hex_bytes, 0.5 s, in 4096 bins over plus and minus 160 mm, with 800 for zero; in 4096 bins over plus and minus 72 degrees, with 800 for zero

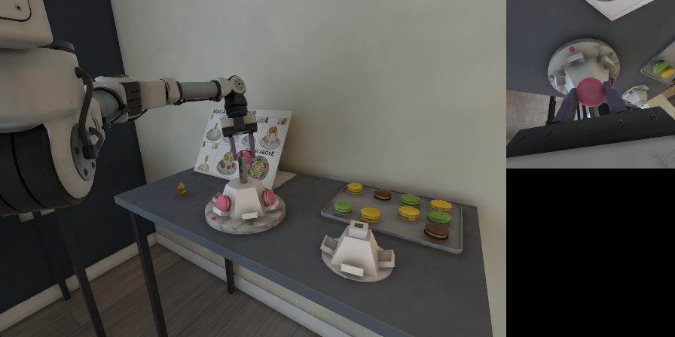R -39 223 781, 12 91 -41, 99 -10 9, 46. Base. Camera 1225, -2 32 95, 100 5 0

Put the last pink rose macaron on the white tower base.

89F725A8F84079976D9FB800800800
